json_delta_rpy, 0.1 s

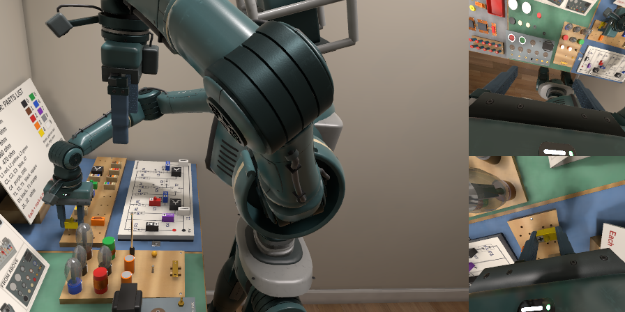R 501 -137 61, 0 0 -100, 100 -1 0, 35. L 313 162 502, 0 0 -100, 0 -100 0, 110. Base. Camera 241 694 724, -17 -87 -45, -98 13 13

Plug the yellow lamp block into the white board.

{"right": {"position": {"x": -7.1, "y": -8.5, "z": 14.6}, "rotation": {"roll": -0.4, "pitch": 0.2, "yaw": -6.0}, "grip": 0.00}}
